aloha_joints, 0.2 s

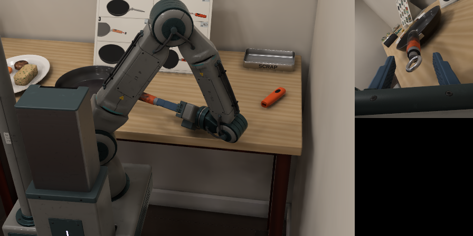R joints 70 30 -5 130 45 105 51, 264 -166 922, 47 88 -2, 68 -37 -63, 57. Torso joints 380. Base. Camera -997 -391 1723, 82 13 -55, 13 -99 -3
[1.225, 0.520, -0.090, 2.274, 0.788, 1.837, 0.892, 0.52, 0.380, 0.000, 0.000, 0.000]

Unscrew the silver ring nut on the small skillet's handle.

[1.130, 0.523, -0.195, 2.277, 0.796, 1.868, 1.403, 0.52, 0.380, 0.000, 0.000, 0.000]
